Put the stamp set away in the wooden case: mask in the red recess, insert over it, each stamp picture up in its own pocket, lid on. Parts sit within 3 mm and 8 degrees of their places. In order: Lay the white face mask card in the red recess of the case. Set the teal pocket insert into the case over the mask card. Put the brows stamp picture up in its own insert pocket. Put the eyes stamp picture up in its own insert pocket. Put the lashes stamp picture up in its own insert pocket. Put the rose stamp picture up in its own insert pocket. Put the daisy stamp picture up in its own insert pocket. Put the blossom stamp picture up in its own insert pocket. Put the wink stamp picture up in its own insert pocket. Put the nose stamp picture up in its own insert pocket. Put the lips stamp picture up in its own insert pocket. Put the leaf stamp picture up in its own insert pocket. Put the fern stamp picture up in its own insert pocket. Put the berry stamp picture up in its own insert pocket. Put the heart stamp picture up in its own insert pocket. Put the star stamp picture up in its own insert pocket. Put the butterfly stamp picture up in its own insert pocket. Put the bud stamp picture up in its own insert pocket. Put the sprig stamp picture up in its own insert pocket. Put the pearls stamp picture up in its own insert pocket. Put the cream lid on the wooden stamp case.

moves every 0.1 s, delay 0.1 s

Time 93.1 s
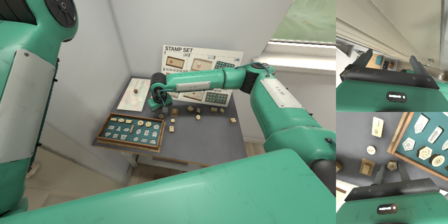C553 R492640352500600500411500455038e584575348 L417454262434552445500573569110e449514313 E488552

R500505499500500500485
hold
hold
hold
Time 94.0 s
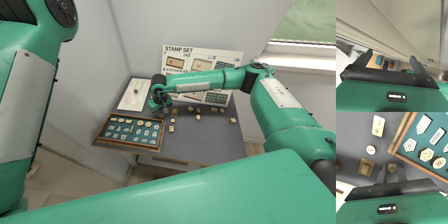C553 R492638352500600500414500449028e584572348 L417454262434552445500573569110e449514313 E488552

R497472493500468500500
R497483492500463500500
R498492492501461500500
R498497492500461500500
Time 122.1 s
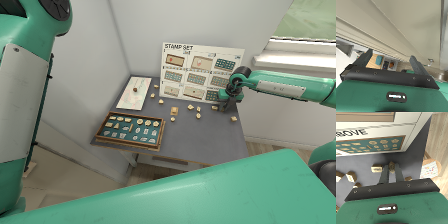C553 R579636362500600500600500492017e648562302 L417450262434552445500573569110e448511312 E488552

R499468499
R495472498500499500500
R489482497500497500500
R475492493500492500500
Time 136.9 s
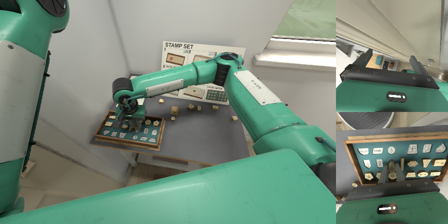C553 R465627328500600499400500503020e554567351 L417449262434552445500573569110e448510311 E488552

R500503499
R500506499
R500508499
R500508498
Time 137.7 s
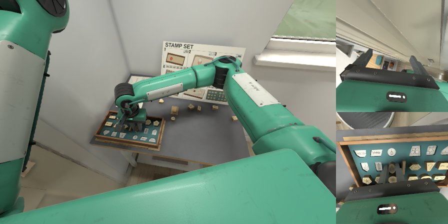C553 R465632328500600499400500503020e554570351 L417449262434552445500573569110e448510311 E488552

R500500499
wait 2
R500500499500501500510
R500500499500501500507
hold
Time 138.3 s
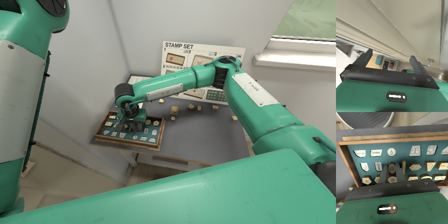C553 R465633328500600499400500504030e554570351 L417449262434552445500573569110e448510311 E488552

hold
R500495499
R500489499
R502483500500499500500
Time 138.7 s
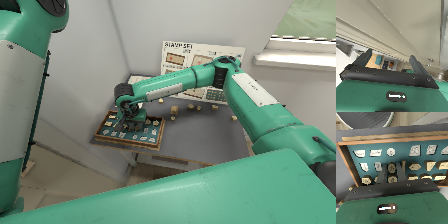C553 R465631327500600499400500504027e554569351 L417449262434552445500573569110e448510311 E488552

R506482501500497500500
R518486505500493500500
R534493511501488500500
R548498516500483501500
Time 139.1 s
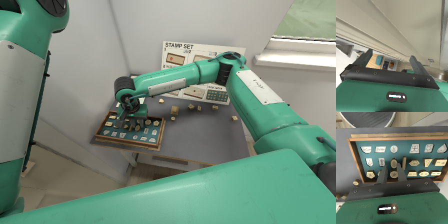C553 R470625329500600499400500496027e563566351 L417449262434552445500572569110e449510311 E488552

R557499520500480500500
R561499521500478500500
R561500520501477500500
R562500520501477500500e564494481
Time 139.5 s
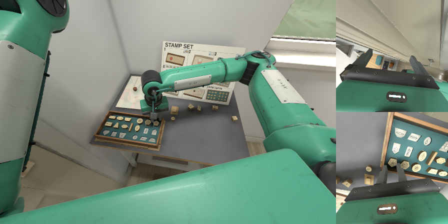C553 R497625339499600500407499462027e590565347 L417449262434552445500573569110e448510311 E488552

R562499521500477499500e562493476 Le500502501
R562498521500477499500e559495472
R562499521500477500500e557495468
R561502520500477500500
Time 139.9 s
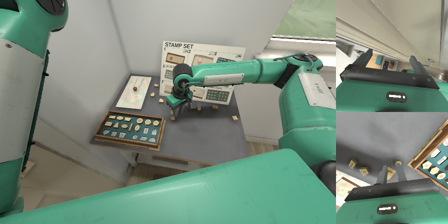C553 R521626347499600499423499437027e616563335 L417450262434552445500573569110e448511312 E488552

R561499521501477499500
R562499521501477499500
R561502521500477500500
R557506520500479500500
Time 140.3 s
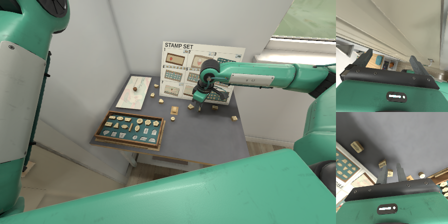C553 R548626356499600499448499414027e635562319 L417449262434552445500572569110e448510311 E488552

R552510517501481499500e523499472
R539511513501485499500
R522508507500491500500
R509504502500496500500
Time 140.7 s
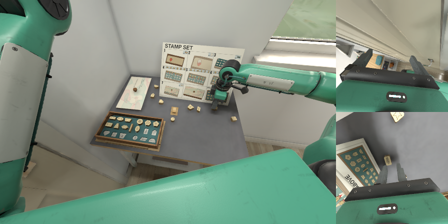C553 R567632363499600499471499404027e642564310 L417450262434552446500572569110e448511312 E488552

hold
hold
R499498499
hold
hold
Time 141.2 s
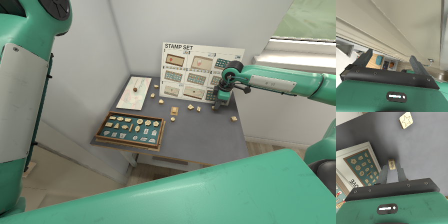C553 R569632364499600499473499404027e643563309 L417450262434552445500573569110e448511312 E488552

R499499499
R498499499
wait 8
R499502499500499499500
R499506499501498499500
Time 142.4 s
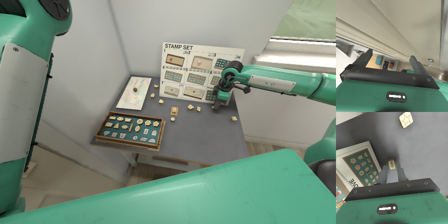C553 R569632364499600499473499404027e643564309 L417450262434552445500573569110e448511312 E488552

R499510499
R500511499
R500508499
R500504499500500500486
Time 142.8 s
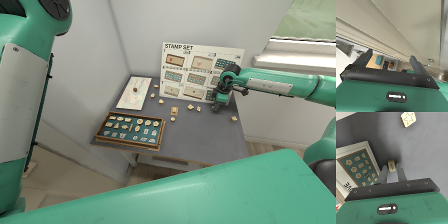C553 R569637364500600500475500403027e642565310 L417450262434552445500573569110e448511312 E488552

hold
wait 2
R499499499500500500494
R496495498500498500500
R490488495500495500500
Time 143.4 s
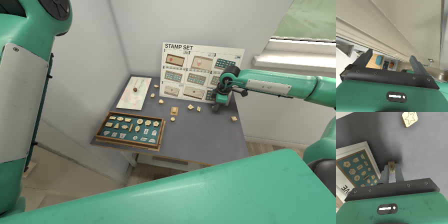C553 R568637364500600500475500403017e642565310 L417450262434552445500573569110e448511312 E488552

R477476490500489500500
R464467485500483500500
R452471481500477500500
R446483478500473500500e472494532
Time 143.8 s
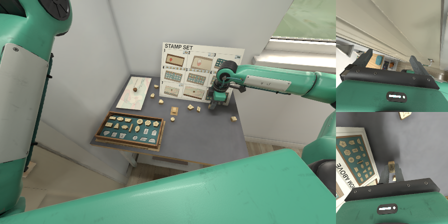C553 R557627359500600500494500400017e637563317 L417450262434552445500573569110e448511312 E488552

R443492477500471500500
R443496476500471500500
R442499475500471500500
R442500476500471501500
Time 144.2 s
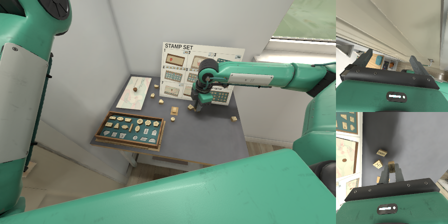C553 R533624350501600500537500407017e621562332 L417450262434552445500573569110e448511312 E488552

R442499476500471501500e448500532
R442499476500471501500
R443499476500471500500
R442499475500471500500
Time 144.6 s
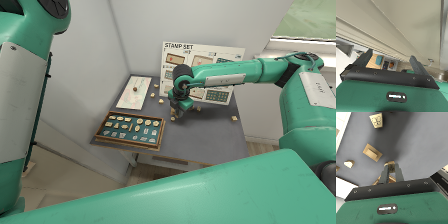C553 R508623340500600500573500431017e597562345 L417449262434552445500573569110e448510311 E488552

R443499476500472501500
R445499476500472501500
R451500479500475501500
R459503482500480501500
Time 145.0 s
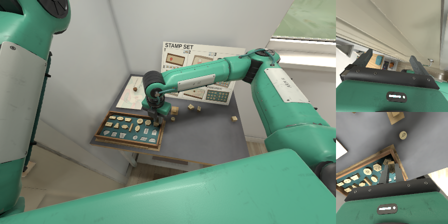C553 R485623330500600500595500467017e572563351 L417449262434552446500573569110e448510311 E488552

R473507488500487501500
R487509494500493500500
R496507498
R499504499
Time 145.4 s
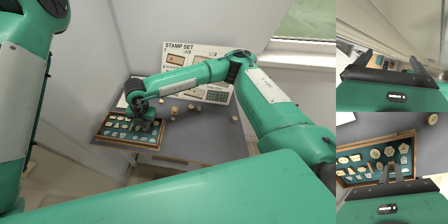C553 R475627326500600500599500484017e563566351 L417449262434552446500572569110e449510311 E488552

hold
R500500499
hold
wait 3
R502500499
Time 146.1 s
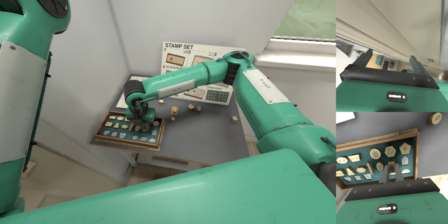C553 R474628326500600500599500484017e563566351 L417449262434552445500573569110e448510311 E488552

hold
hold
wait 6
R500500499
R500502499
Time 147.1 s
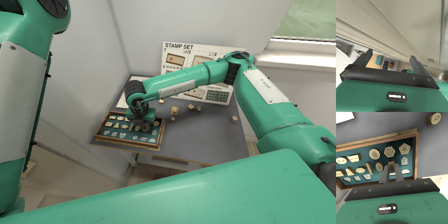C553 R475628326500600500599500484017e564566351 L417449262434552445500573569110e448510311 E488552

R500506499
R500508499
R500507499e500501500
R500506499
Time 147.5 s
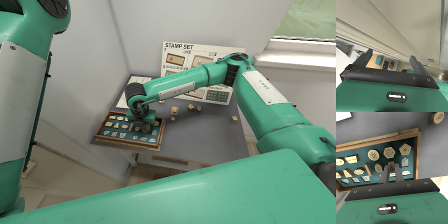C553 R475631326500600500599500484017e563567351 L417449262434552445500573569110e448510311 E488552

R500505499
R500504499
R500502499
hold
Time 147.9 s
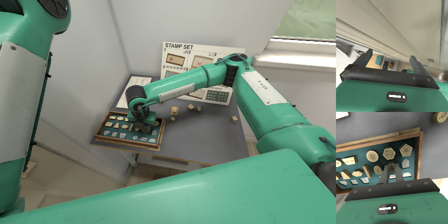C553 R475633326500600500599500484017e563568351 L417449262434552445500573569110e448510311 E488552

hold
R500499499500500500510
R500499499500500500507
hold
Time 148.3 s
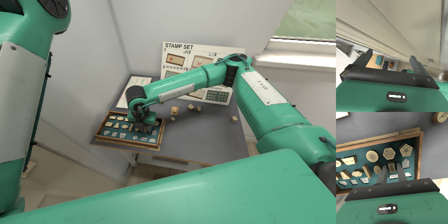C553 R475633326500600500599500484024e563568351 L417450262434552445500573569110e448510311 E488552

hold
R500495500
R500488500
R500483501500501500500
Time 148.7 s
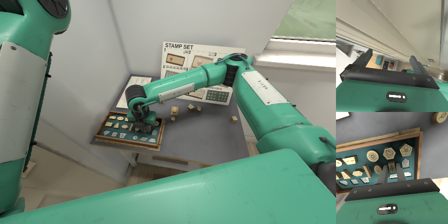C553 R475631326500600500599500484024e563567351 L417449262434552445500573569110e448510311 E488552

R500481504501503500500
R501485512501510500517
R502492525502520499500
R503498538503528498500
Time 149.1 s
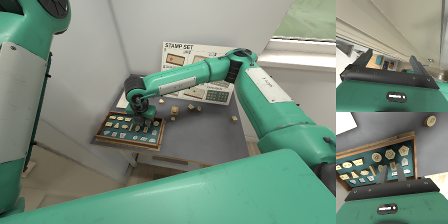C553 R475625332501600502595500469041e565564352 L417449262434552446500572569110e448510312 E488552

R504500546504534498500
R504500550504537498500
R504500551504538497500
R503500551503539496500
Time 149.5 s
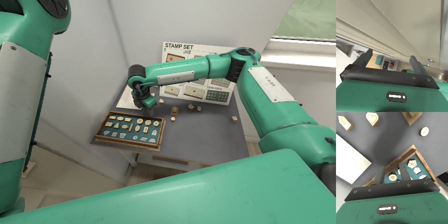C553 R477625353506600505566500425041e566563351 L417449262434552446500573569110e448510311 E488552

R503500550503539496500
R504501550503538495500
R504502551502538495500
R503506547501535495500
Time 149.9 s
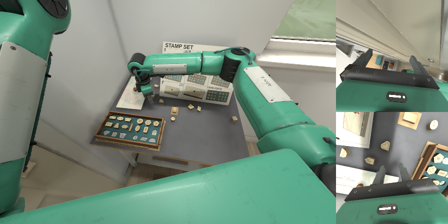C553 R479626378516599501507499400041e560563351 L417449262434552446500572569110e448510311 E488552

R503510541501531496500
R502511531501524497500
R501507518501514498500
R500504507501506499500
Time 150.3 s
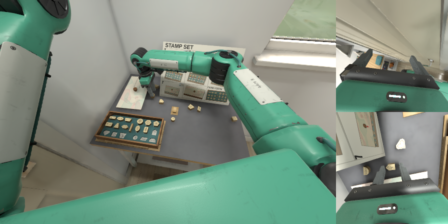C553 R479630389520598496478500402041e552566351 L417449262434552445500573569110e449510311 E488552

hold
hold
hold
hold
hold
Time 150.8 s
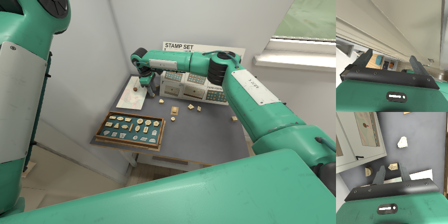C553 R479630390520598496477501403041e552566351 L417449262434552445500573569110e449510311 E488552

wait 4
R500503499499500501500
R500507498
R500511498
R500511499500499500500
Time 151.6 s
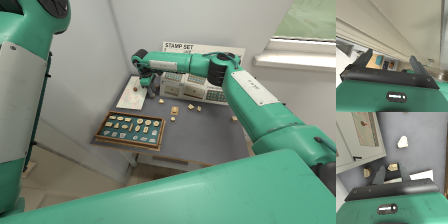C553 R479633389519598495477499403041e552568351 L417449262434552445500573569110e448510311 E488552

R500508499
R500504499500500500485
hold
hold
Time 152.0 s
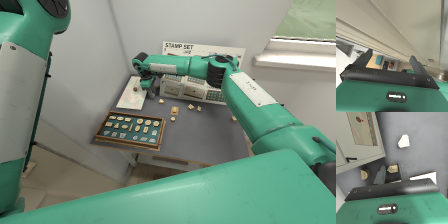C553 R479636390519598495477499403030e551569350 L417449262434552445500573569110e449510311 E488552

hold
R500498498
R499494495500500500494
R497488489
R494476474500499500500
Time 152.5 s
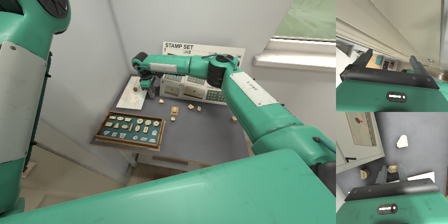C553 R479634387519598495477499403030e552568350 L417449262434552445500573569110e449510311 E488552

R491468458
R491472445500498500500
R494482436
R499491433499498500500
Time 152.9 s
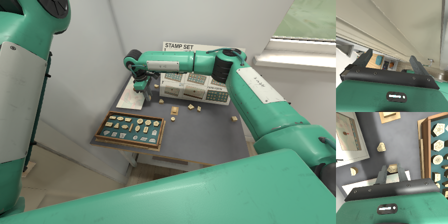C553 R475623366519598496480500402030e556563351 L417449262434552445500572569110e449510311 E488552

R506496434499498500500
R512499434e511500500
R517499437499499499500
R520499444499498500500
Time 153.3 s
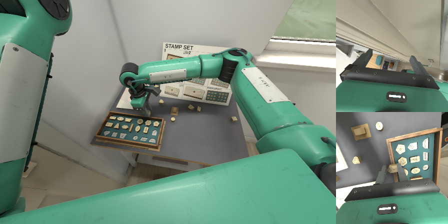C553 R480624339519598497482500402030e561564351 L417451262434552446500572569110e449512312 E488552

R521501453
R515501468
R508503482
R503507493
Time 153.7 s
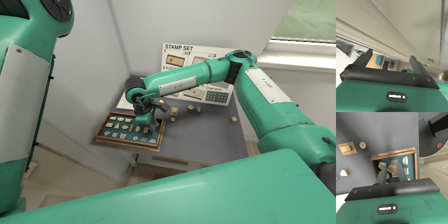C553 R486625325519598496483500401030e565566351 L417451262434552445500572569110e448512312 E488552

R501511497500499499500
R500509499
R500504499500500500500
R500501499
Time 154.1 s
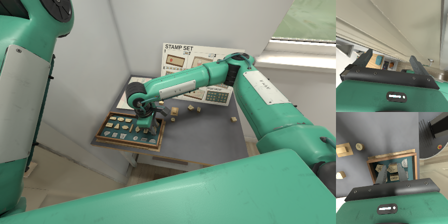C553 R486629324520598496484499401030e564568351 L417451262434552445500573569110e449512312 E488552

hold
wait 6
R500501500
R500503500
R500506499
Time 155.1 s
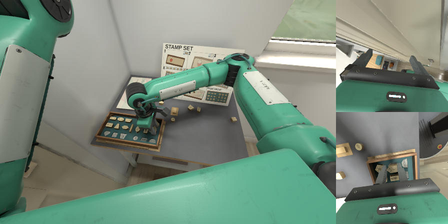C553 R486629324519598496484499401030e564568351 L417451262434552445500573569110e449512312 E488552

R500508499
R500508499
R500508499
R500506499
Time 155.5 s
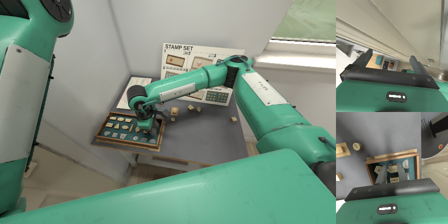C553 R486633324520598496484499401030e564570351 L417451262434552445500573569110e449512312 E488552

R500504499
hold
R500500499
hold
hold
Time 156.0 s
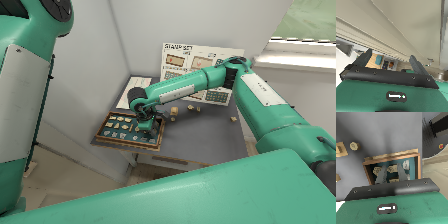C553 R486635324520598496484499401030e564571351 L417451262434552445500573569110e449512312 E488552

R500500499500499500510
R500500499500499500505
hold
hold
R500495499
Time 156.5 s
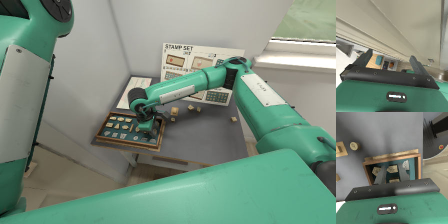C553 R486635324520598496485499401035e564571351 L417451262434552445500573569110e449512312 E488552

R500488499
R500484499
R500483499
R500486500500499500500
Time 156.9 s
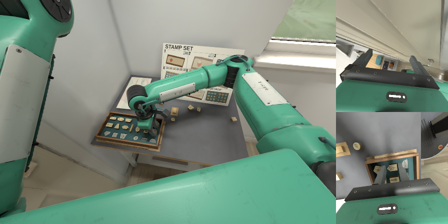C553 R486630324519598496485499401035e564568351 L417451262434552445500573569110e449512312 E488552

R501493503501497501500
R501498510501492501500
R502499519500484502500
R503499529500475503500
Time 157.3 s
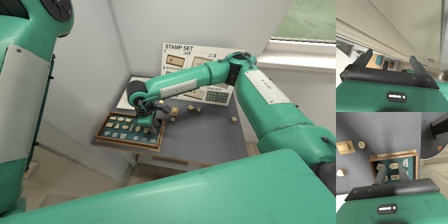C553 R487627327519598499494500400035e567566351 L417451262434552445500573569110e449512312 E488552

R505500536500469505500
R505500541499465505500
R505499542499464505500
R505499542499463505500
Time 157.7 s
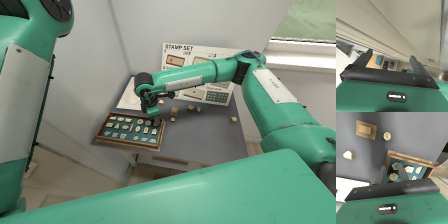C553 R488627344511599504540499408035e575565350 L417451262434552445500573569110e448512312 E488552

R505499541498464504500
R504500541497464503500
R504502541497464503500
R504506538497467503500
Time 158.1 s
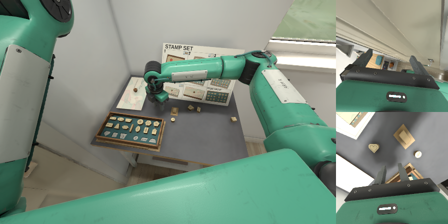C553 R490628362503600504581499441035e581565349 L417451262434552446500572569110e448512312 E488552

R504511533497471502500
R503511523498478501500
R501508512499487501500
R500503505
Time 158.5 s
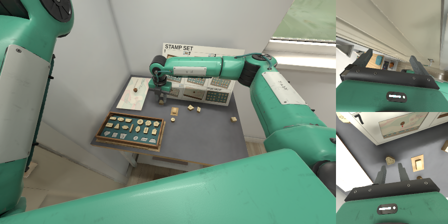C553 R492632374500600500597500475035e581568349 L417451262434552445500573569110e448511312 E488552

R500500501501499500500
R500499499
hold
R500499499500500500500
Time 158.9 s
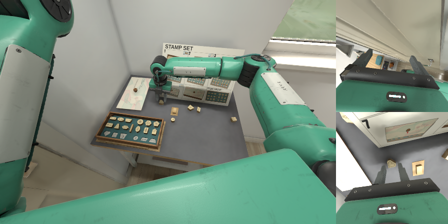C553 R492632375500600500597500478035e581568349 L417451262434552446500572569110e448511312 E488552

R500501499
R500505499
R499509498500499500500
R499512498
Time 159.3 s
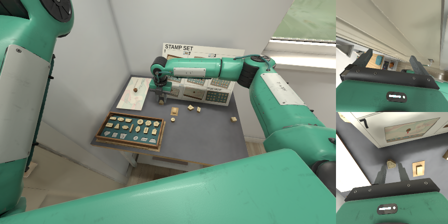C553 R492635375499600500598500478035e581569349 L417451262434552445500573569110e448511312 E488552

R500510499
R500506499
R500502499500500500486
hold
